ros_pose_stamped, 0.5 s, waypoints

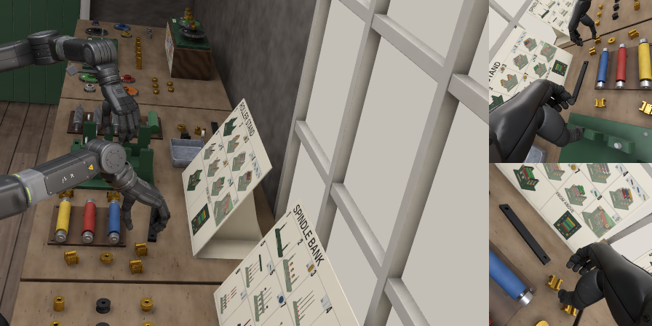R 530 -407 85, 0 0 -100, 100 5 0, 43, tips 15 18 124, 21 75 125, 4 76 125, -12 77 122, -28 78 109. L 528 -89 164, 0 0 -100, -44 90 0, 43, tips 15 -18 124, 21 -76 126, 4 -75 125, -12 -76 122, -28 -78 109. Base. Camera 158 -1633 918, 40 80 -45, 92 -37 15
right_pose: {position: {x: 0.5300, y: -0.4066, z: 0.0846}, orientation: {x: -0.688, y: -0.726, z: -0.001, w: 0.001}}
right_gripper: {position: 0.0428}
right_thumb: {thumb_x: 0.0147, thumb_y: 0.0181, thumb_z: 0.1243}
right_index: {index_x: 0.0210, index_y: 0.0755, index_z: 0.1252}
right_middle: {middle_x: 0.0041, middle_y: 0.0762, middle_z: 0.1252}
right_ring: {ring_x: -0.0124, ring_y: 0.0767, ring_z: 0.1217}
right_little: {little_x: -0.0276, little_y: 0.0782, little_z: 0.1091}
left_pose: {position: {x: 0.5281, y: -0.0894, z: 0.1638}, orientation: {x: -0.225, y: 0.974, z: 0.001, w: 0.001}}
left_gripper: {position: 0.0429}
left_thumb: {thumb_x: 0.0152, thumb_y: -0.0177, thumb_z: 0.1242}
left_index: {index_x: 0.0210, index_y: -0.0758, index_z: 0.1255}
left_middle: {middle_x: 0.0041, middle_y: -0.0755, middle_z: 0.1251}
left_ring: {ring_x: -0.0124, ring_y: -0.0763, ring_z: 0.1217}
left_little: {little_x: -0.0275, little_y: -0.0781, little_z: 0.1092}
base: {forward: 0.0000, left: 0.0000, turn_left: 0.000}

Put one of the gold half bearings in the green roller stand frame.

right_pose: {position: {x: 0.5347, y: -0.4215, z: 0.0466}, orientation: {x: -0.688, y: -0.726, z: -0.001, w: 0.000}}
right_gripper: {position: 0.0422}
right_thumb: {thumb_x: 0.0146, thumb_y: 0.0182, thumb_z: 0.1244}
right_index: {index_x: 0.0209, index_y: 0.0755, index_z: 0.1252}
right_middle: {middle_x: 0.0041, middle_y: 0.0764, middle_z: 0.1249}
right_ring: {ring_x: -0.0124, ring_y: 0.0765, ring_z: 0.1217}
right_little: {little_x: -0.0275, little_y: 0.0780, little_z: 0.1091}
left_pose: {position: {x: 0.5372, y: -0.1470, z: 0.0938}, orientation: {x: -0.040, y: 0.999, z: 0.001, w: 0.002}}
left_gripper: {position: 0.0439}
left_thumb: {thumb_x: 0.0153, thumb_y: -0.0174, thumb_z: 0.1244}
left_index: {index_x: 0.0209, index_y: -0.0760, index_z: 0.1256}
left_middle: {middle_x: 0.0041, middle_y: -0.0752, middle_z: 0.1249}
left_ring: {ring_x: -0.0124, ring_y: -0.0761, ring_z: 0.1217}
left_little: {little_x: -0.0275, little_y: -0.0779, little_z: 0.1092}
